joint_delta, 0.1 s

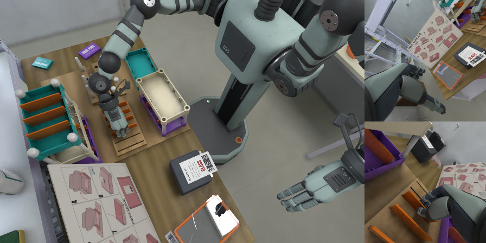R joints 105 8 46 58 13 -45 -91, 598 -11 846, 0 0 -100, 10 100 0, 8, tips 13 30 104, 18 50 105, 3 51 105, -10 50 102. L joints 160 -3 -86 109 -76 -30 -19, 341 447 1118, 0 0 -100, -100 0 0, 81, tips 13 10 103, 18 -89 104, 3 -89 105, -11 -90 102. Torso joints 651. Base. Camera 631 345 1576, -30 -33 -90, -84 54 8

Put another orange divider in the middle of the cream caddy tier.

R500500500500500500500496t500502500i500496500m500496500r500497500 B500500500
